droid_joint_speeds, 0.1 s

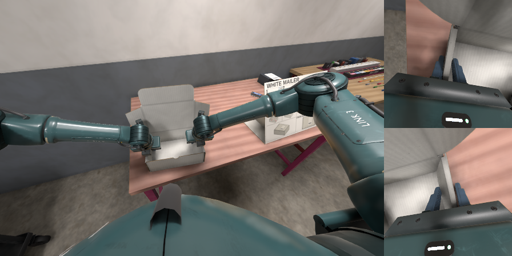R joints 91 26 -118 103 -126 60 91, 502 -90 40, 44 1 -90, 4 -100 1, 35. L joints 89 30 -119 104 -127 62 91, 493 132 27, 42 6 -91, 3 -100 -5, 20. Torso joints 399. Base. Head -8 45. Camera 109 -11 529, 70 -10 -71, -14 -99 0

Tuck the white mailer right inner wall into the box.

[0.02, 0.06, 0.00, 0.05, 0.00, 0.00, -0.02, 0.72, 0.00, 0.00, 0.00, 0.00, 0.00, 0.00, 0.00, 0.81, 0.000, 0.000, 0.000, 0.00, 0.00, 0.00]
